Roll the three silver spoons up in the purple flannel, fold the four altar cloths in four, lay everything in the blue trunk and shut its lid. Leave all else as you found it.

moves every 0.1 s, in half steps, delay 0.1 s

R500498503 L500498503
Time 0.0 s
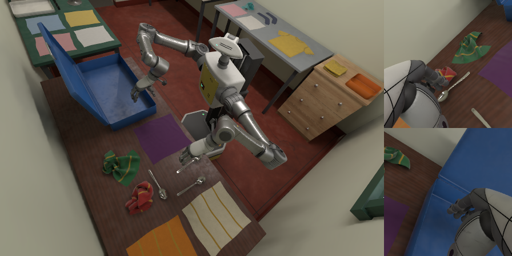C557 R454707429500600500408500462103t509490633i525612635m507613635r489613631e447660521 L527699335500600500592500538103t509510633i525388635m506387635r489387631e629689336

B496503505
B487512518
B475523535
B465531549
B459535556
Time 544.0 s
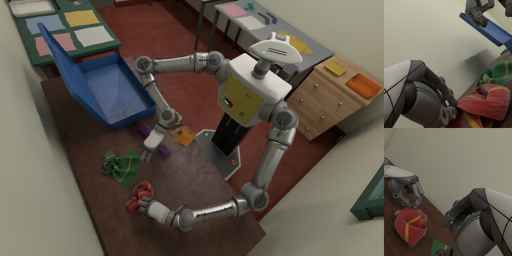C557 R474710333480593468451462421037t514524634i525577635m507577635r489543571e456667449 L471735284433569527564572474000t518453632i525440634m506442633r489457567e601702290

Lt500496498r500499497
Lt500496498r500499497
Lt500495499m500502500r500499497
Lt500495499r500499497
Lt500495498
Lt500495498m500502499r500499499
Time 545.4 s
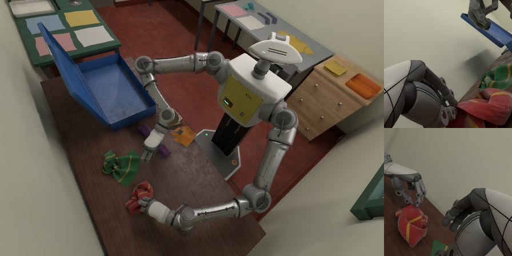C557 R474710334480592467453462420042t514522634i526580635m507580635r489543571e456667450 L472730284434571525566571475000t518454632i525441635m506443634r489453560e604699287

R511492506497492500500t500497500i500502500m500502500 L511456499498492496500t500494498
R511492506497494500500m500502500 L511458499498494496500t500495498
L507472501500496497500t500495498e509482489
Lt500495498e500518510
L502496501t500495498e494542523
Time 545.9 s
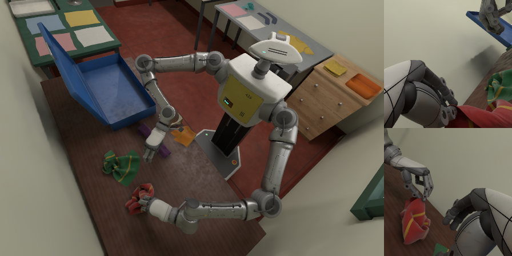C557 R476709334482592465457460419046t513519634i526582635m507582635r489543571e456667452 L473722283435573521569568478000t518454632i525441635m506442634r489453560e608693282

R502498501500498500500t500499500i500502500m500501500 L504494501t500495498e495544526
R506494502499496502500 L507476501498496499500t500495498e504520511
R511490506498494503500i500501500 L513460500498492496500t500494498e516486490
R513490506496492502500 L517448498497488495500t500494498e524462473
R513490506497490500500 L520446498499488494500t500495498e525456471
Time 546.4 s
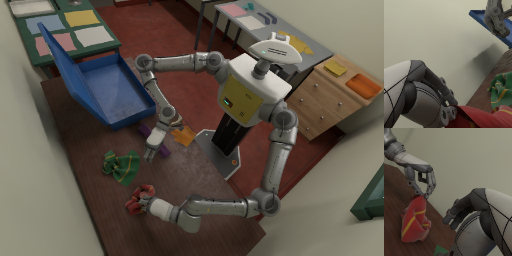C557 R478707335482591463461459418048t513519634i526584635m507583635r489543571e456666454 L475716282436575517572566480000t518454632i525441635m506442634r489453560e612694282

R513490506496488502500 L521442499499486494500t500495498e525468479
R513486506496488502500 L522440497499486494500t500495498e522490492
R513486506496488502500 L527436498499484494500t500494498
R513486506494488501500 L528436497499482494500t500494498
R516486505494488501500 L529436495499480494500t500495498
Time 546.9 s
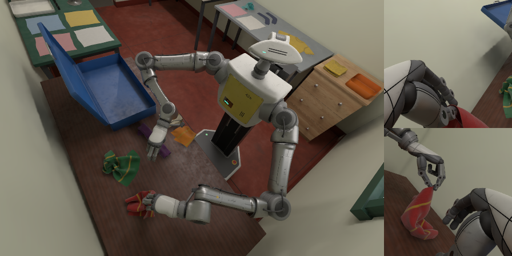C557 R481704336485589458470455416048t513519634i526584635m507583635r489543571e456665458 L482700281439579508578562490000t518454632i525441635m506442634r489453560e618692280

R516484505493488502500 L531436494499482494500t500495498
R515484504493488502500 L531438494499482494500t500495498
R515486504494486501500 L532438492499482494500t500495498
R516486502494486501500 L532440492501480493500t500495498
R516486502494488501500 L532442492499482492500t500495498
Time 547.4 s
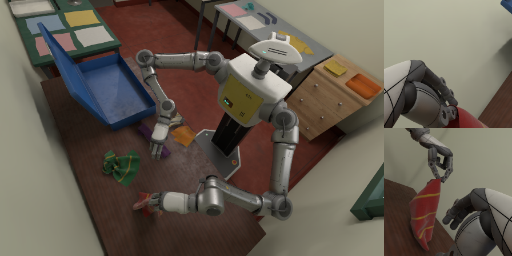C557 R485701336489587452481450415048t513519634i526584635m507583635r489543571e456665462 L490685278443582498582557504000t518454632i525441635m506443634r489453560e621692279

R516486502496490502500 L533444493499482492500t500495498
R516486502497488500500 L535444492501482493500t500494498
R517486501496488499500 L536446490502482494500t500494498
R518486499494488501500 L536446487501480493500t500495498
R521486499494488501500 L537448488502480491500t500495498
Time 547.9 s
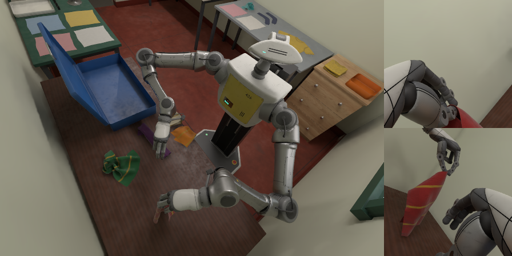C557 R489697336494585447490447416048t513519634i526584635m507583635r489543571e456665463 L499671275449586489584552519000t518454632i525441635m506442634r489453560e622685276

R521484499494488501500 L538450487502480491500t500495498
R518486499496488499500 L541450487502480491500t500495498
R520486498496488499500 L542450485502480491500t500495498
R521484496496488499500 L542450485503480490500t500495498
R520486498497490500500 L540456485503482492500t500495498
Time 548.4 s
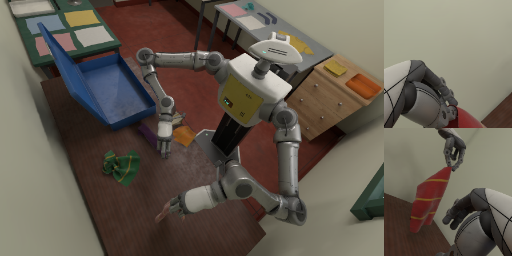C557 R495694335500583444499444417048t513519634i526584635m507583635r489543571e456664463 L509659270459590483582544535000t518454632i525441635m506443634r489453560e624674272

R511490499497494500500e498492496 L525472491501488496500t500494498
L510488497500496497500t500495498
Lt500495498
R500500503 Lt500495498
Lt500495498
